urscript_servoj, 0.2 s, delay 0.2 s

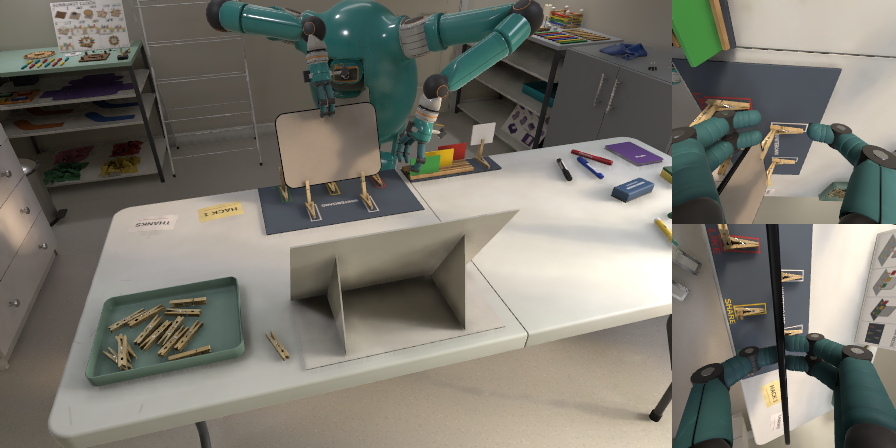R joints 123 38 -80 110 -94 70 -119, 436 91 980, 27 26 -93, 71 60 38, 1, tips 0 -11 129, 12 7 130, -12 7 131. L joints 105 108 -108 133 -94 43 87, 378 320 841, 21 -23 -95, 77 64 1, 44, tips 0 32 129, 12 -30 131, -12 -30 131. Torso joints 425. Base. Camera 1514 666 1451, -73 -38 -57, -44 90 -3
servoj([2.1423, 0.6709, -1.3959, 1.9188, -1.6452, 1.2300, -2.0764]) # right
rq_move(254) # right
set_thumb([0.000, -0.011, 0.129]) # right
set_index([0.012, 0.007, 0.130]) # right
set_middle([-0.012, 0.007, 0.131]) # right
servoj([1.8353, 1.8776, -1.8836, 2.3292, -1.6479, 0.7557, 1.5144]) # left
rq_move(165) # left
set_thumb([0.000, 0.032, 0.129]) # left
set_index([0.012, -0.030, 0.131]) # left
set_middle([-0.012, -0.030, 0.131]) # left
set_torso([0.425])
set_base([0.000, 0.000, 0.0000])

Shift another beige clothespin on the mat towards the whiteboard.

servoj([2.1522, 0.5993, -1.3857, 1.7460, -1.5373, 1.2823, -2.2018]) # right
rq_move(255) # right
set_thumb([0.000, 0.006, 0.116]) # right
set_index([0.012, -0.008, 0.119]) # right
set_middle([-0.012, -0.009, 0.120]) # right
servoj([1.8360, 1.8758, -1.8835, 2.3271, -1.6459, 0.7563, 1.5117]) # left
set_thumb([0.000, 0.031, 0.129]) # left
